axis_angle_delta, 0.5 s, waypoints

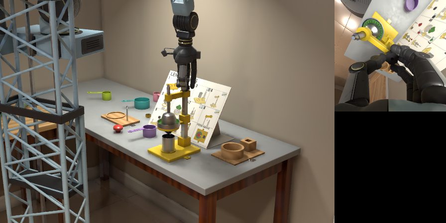R 411 -365 303, 6 2 -100, 96 26 7, 30, tips 0 -23 176, 30 9 175, 0 31 179, -30 11 175. Base. Camera -1374 -1223 851, 84 44 -32, 47 -88 1

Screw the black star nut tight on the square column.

position: 0.1 0.0 0.0; rotation: 0.00 0.00 -1.00 2.6; gripper: 1.6; thumb: 0.0 1.8 -0.7; index: 0.0 0.0 0.0; middle: 0.0 -2.3 -0.7; ring: 0.0 0.1 0.0
base: 0.0 0.0 0.0
